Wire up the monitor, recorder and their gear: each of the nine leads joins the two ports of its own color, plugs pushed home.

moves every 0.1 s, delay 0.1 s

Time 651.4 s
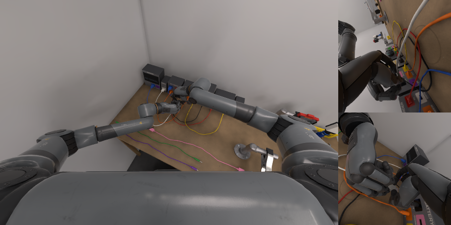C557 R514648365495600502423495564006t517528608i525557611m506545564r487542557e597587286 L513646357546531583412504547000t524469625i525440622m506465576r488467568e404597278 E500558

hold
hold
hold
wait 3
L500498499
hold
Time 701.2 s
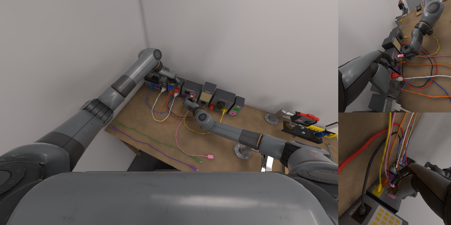C557 R537649369536529589407511534000t524535625i525563623m506535576r488533568e604595266 L502631378506600498401506492025t518482607i527425609m506456575r487460567e434587302 E500558

R496497500495510507500
R496497500495510507500
R497497501494510508500
R497496501494510508500
R498496501495510507500
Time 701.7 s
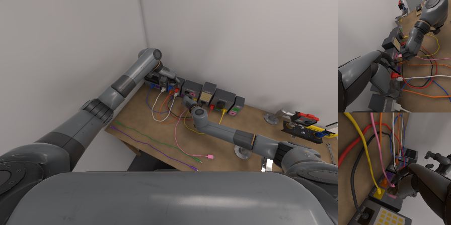C557 R536648369546544577414502551000t524535625i525563623m506535576r488533568e601598267 L502631378506600498401506492025t518482607i527425609m506456575r487460567e434587302 E500558

R498498500497506504500
hold
hold
hold
R501499500499500500500
R501499501498501500500
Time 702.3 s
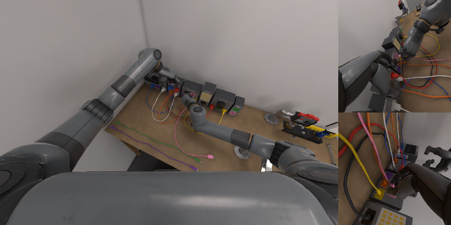C557 R535647369549550572418500557000t524535625i525563623m506535576r488533568e599599268 L502631378506600498401506492025t518482607i527425609m506456575r487460567e434587302 E500558

R501498502497502501500
R500498502497502501500
R501498503498501500500
R501499503
R502500503
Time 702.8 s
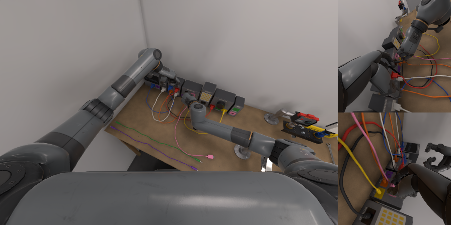C557 R536647370550553568419502559000t524535625i525563623m506535576r488533568e599599269 L502631378506600498401506492025t518482607i527425609m506456575r487460567e434587302 E500558

R502500503
R502500503
R502499503
R502499503
R502500503
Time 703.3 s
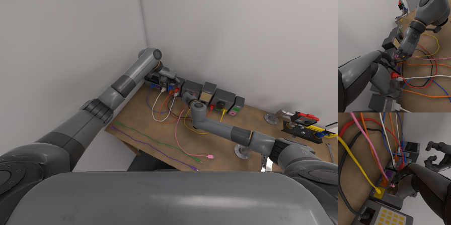C557 R537647372550553568419502558000t524535625i525563623m506535576r488533568e599598270 L502631378506600498401506492025t518482607i527425609m506456575r487460567e434587303 E500558

hold
hold
R502498502
R503497503
R503496503
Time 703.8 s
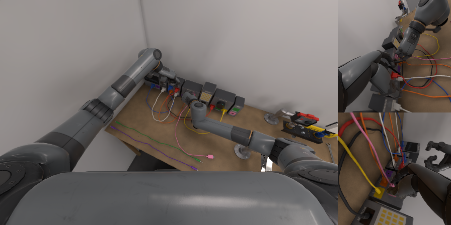C557 R537646372550554568419502558000t525535625i525563623m506535576r488533568e599598270 L502631378506600498401506492025t518482607i527425609m506456575r487460567e434587303 E500558

R503496503
R503497503
hold
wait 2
R504498504
R505498505
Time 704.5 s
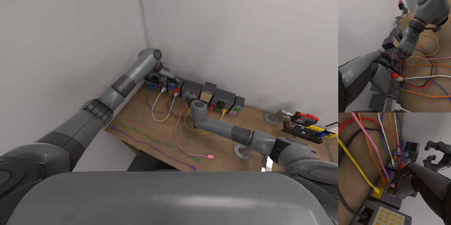C557 R537646372550554568419502558000t525535625i525564623m506535576r488533568e599598270 L502631378506600498401506492025t518482607i527425609m506456575r487460567e434587303 E500558

R506497506
R507496507
R507496509
R508497510
R508498510
